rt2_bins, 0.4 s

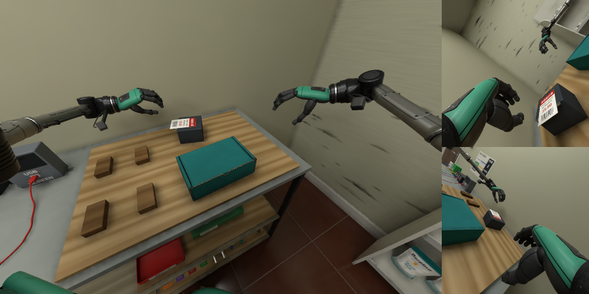R 684 -89 997, 12 48 -87, 22 84 49, 75, tips 15 2 124, 21 91 126, 4 91 125, -13 92 122, -27 92 108. L 652 422 995, 61 -46 -64, -25 66 -71, 26, tips 15 -27 124, 21 -67 125, 4 -67 126, -13 -68 122, -28 -70 109. Base. Head 13 32. Camera 158 21 1270, 73 20 -66, 23 -97 -4

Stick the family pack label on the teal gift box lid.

0 128 128 128 128 128 128 58 128 128 128 128 128 128 128 128 128 128 128 128 128 128 128 128 125 111 128 128 128 186 128 128 128 128 128 128 128 128 128 128 128 128 128 128 128 128 128 128 128 128
